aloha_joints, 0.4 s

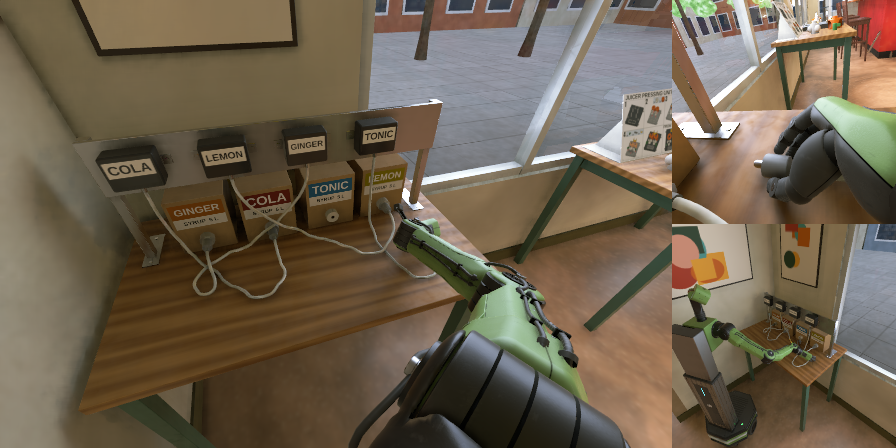R joints -1 57 67 -60 141, 404 -746 19, 55 -41 -73, -54 -84 7, 28, tips 15 24 124, 24 67 125, 6 67 125, -10 40 66. Torso joints 716. Base. Head -46 40. Camera 109 -61 631, 53 -55 -65, -72 -70 0
[-0.017, 0.998, 1.163, -1.039, 2.462, 0.29, 0.015, 0.024, 0.124, 0.024, 0.067, 0.125, 0.006, 0.067, 0.125, -0.010, 0.040, 0.066, 0.716, 0.000, 0.000, 0.000, -0.800, 0.701]

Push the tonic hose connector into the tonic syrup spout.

[-0.008, 0.990, 1.152, -1.033, 2.453, 0.10, 0.015, 0.029, 0.123, 0.024, 0.063, 0.125, 0.006, 0.063, 0.125, -0.010, 0.041, 0.066, 0.716, 0.000, 0.000, 0.000, -0.799, 0.701]
